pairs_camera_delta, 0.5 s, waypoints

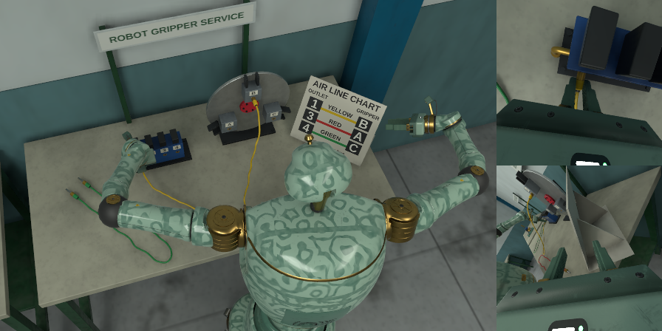R 516 -150 1835, -91 -2 41, 39 -38 84, 50. L -393 -2 1850, -12 20 97, 96 -24 17, 14. Base. Camera 1647, 3 -52 -85

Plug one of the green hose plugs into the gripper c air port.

R: position x=+0 y=+0 z=+0 | L: position x=+7 y=-7 z=-49 grip=+14 | base forward=+0 left=+0 turn_left=+0.0
